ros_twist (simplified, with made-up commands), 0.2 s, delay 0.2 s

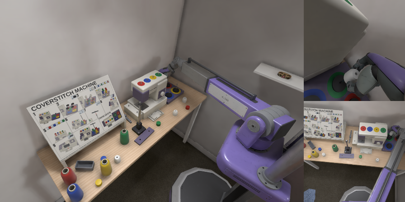R 794 -303 137, 1 1 -100, 95 32 1, 30, tips 15 23 122, 24 69 123, 6 68 123, -8 29 65, -17 31 57. Base. Camera 203 705 921, 41 -63 -66, -79 -61 8

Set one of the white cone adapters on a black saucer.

twist: {linear: {x: 0.000, y: -0.002, z: -0.144}, angular: {x: 0.00, y: 0.00, z: 0.00}}
gripper: {position: 0.016}
thumb: {thumb_x: 0.000, thumb_y: 0.000, thumb_z: 0.000}
index: {index_x: 0.000, index_y: 0.000, index_z: 0.000}
middle: {middle_x: 0.000, middle_y: 0.000, middle_z: 0.000}
ring: {ring_x: 0.000, ring_y: 0.000, ring_z: 0.000}
little: {little_x: 0.000, little_y: 0.000, little_z: 0.000}
cmd_vel: {linear: {x: 0.000, y: 0.000}, angular: {z: 0.00}}
